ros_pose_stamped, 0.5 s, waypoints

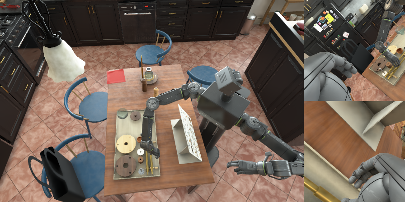R 500 -209 89, 23 -10 -97, -66 71 -24, 26, tips 13 20 104, 18 59 105, 3 59 105, -11 60 102, -24 61 92. L 384 260 546, 13 -22 -97, -48 84 -26, 67, tips 13 1 105, 20 -79 105, 6 -79 105, -9 -34 55, -18 -33 50. Base. Camera 871 119 1516, -43 -39 -81, -68 74 0
right_pose: {position: {x: 0.5002, y: -0.2092, z: 0.0886}, orientation: {x: -0.368, y: 0.921, z: -0.092, w: 0.091}}
right_gripper: {position: 0.0259}
right_thumb: {thumb_x: 0.0130, thumb_y: 0.0203, thumb_z: 0.1042}
right_index: {index_x: 0.0178, index_y: 0.0588, index_z: 0.1050}
right_middle: {middle_x: 0.0034, middle_y: 0.0590, middle_z: 0.1054}
right_ring: {ring_x: -0.0107, ring_y: 0.0595, ring_z: 0.1024}
right_little: {little_x: -0.0236, little_y: 0.0608, little_z: 0.0920}
left_pose: {position: {x: 0.3838, y: 0.2597, z: 0.5461}, orientation: {x: -0.257, y: 0.958, z: -0.125, w: 0.033}}
left_gripper: {position: 0.0671}
left_thumb: {thumb_x: 0.0127, thumb_y: 0.0008, thumb_z: 0.1045}
left_index: {index_x: 0.0195, index_y: -0.0787, index_z: 0.1053}
left_middle: {middle_x: 0.0058, middle_y: -0.0793, middle_z: 0.1048}
left_ring: {ring_x: -0.0087, ring_y: -0.0342, ring_z: 0.0551}
left_little: {little_x: -0.0182, little_y: -0.0330, little_z: 0.0497}
base: {forward: 0.0000, left: 0.0000, turn_left: 0.000}

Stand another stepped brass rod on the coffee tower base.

right_pose: {position: {x: 0.5100, y: -0.2247, z: 0.0275}, orientation: {x: -0.399, y: 0.896, z: -0.140, w: 0.137}}
right_gripper: {position: 0.0253}
right_thumb: {thumb_x: 0.0129, thumb_y: 0.0204, thumb_z: 0.1042}
right_ring: {ring_x: -0.0106, ring_y: 0.0596, ring_z: 0.1025}
right_little: {little_x: -0.0235, little_y: 0.0604, little_z: 0.0920}
left_pose: {position: {x: 0.3838, y: 0.2595, z: 0.5461}, orientation: {x: -0.257, y: 0.958, z: -0.125, w: 0.034}}
left_gripper: {position: 0.0668}
left_thumb: {thumb_x: 0.0127, thumb_y: 0.0010, thumb_z: 0.1045}
left_index: {index_x: 0.0194, index_y: -0.0786, index_z: 0.1053}
left_middle: {middle_x: 0.0058, middle_y: -0.0794, middle_z: 0.1049}
left_ring: {ring_x: -0.0087, ring_y: -0.0342, ring_z: 0.0552}
left_little: {little_x: -0.0181, little_y: -0.0331, little_z: 0.0496}
base: {forward: -0.0001, left: -0.0002, turn_left: 0.000}
